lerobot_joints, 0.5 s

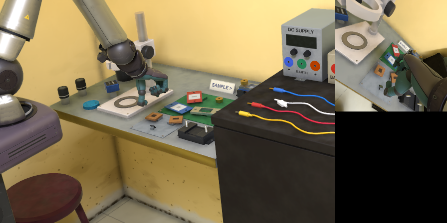R joints 10 36 -4 122 135 19 -150, 504 -55 74, 1 1 -100, 100 8 1, 29, tips 16 16 107, 16 78 107, 6 44 74, -10 40 66, -22 39 59. Torso joints 668. Camera -593 -1151 742, 66 63 -41, 64 -76 -13
{"j1.pos": 10.3, "j2.pos": 36.0, "j3.pos": -4.2, "j4.pos": 121.7, "j5.pos": 135.3, "j6.pos": 19.4, "j7.pos": -150.0, "grip.pos": 31, "thumb_x.pos": 16.3, "thumb_y.pos": 16.4, "thumb_z.pos": 107.1, "index_x.pos": 16.0, "index_y.pos": 77.9, "index_z.pos": 107.4, "middle_x.pos": 6.1, "middle_y.pos": 43.7, "middle_z.pos": 73.9, "ring_x.pos": -10.0, "ring_y.pos": 40.1, "ring_z.pos": 65.9, "little_x.pos": -21.7, "little_y.pos": 38.9, "little_z.pos": 59.4, "t1.pos": 667.9}

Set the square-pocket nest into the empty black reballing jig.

{"j1.pos": -6.0, "j2.pos": 47.8, "j3.pos": -17.8, "j4.pos": 116.9, "j5.pos": 140.7, "j6.pos": 28.1, "j7.pos": -144.7, "grip.pos": 30, "thumb_x.pos": 15.8, "thumb_y.pos": 16.2, "thumb_z.pos": 107.4, "index_x.pos": 15.4, "index_y.pos": 77.6, "index_z.pos": 107.9, "middle_x.pos": 6.1, "middle_y.pos": 43.7, "middle_z.pos": 74.0, "ring_x.pos": -10.1, "ring_y.pos": 40.2, "ring_z.pos": 65.8, "little_x.pos": -21.4, "little_y.pos": 39.0, "little_z.pos": 59.3, "t1.pos": 668.3}
